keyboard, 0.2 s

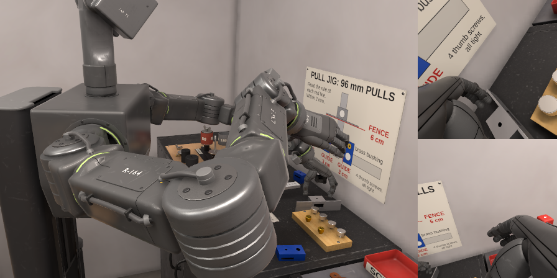R 221 235 693, 21 66 72, 97 -3 -25, 81, tips 13 -10 103, 18 89 104, 3 90 105, -11 90 102, -24 88 86. L 343 508 989, 0 100 0, -100 0 7, 59, tips 13 -3 104, 20 -75 106, 5 -76 105, -8 -34 55, -18 -32 50. Base. Camera 561, 1 33 95, 100 -2 0

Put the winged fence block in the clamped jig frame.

L> f1 q3 x1
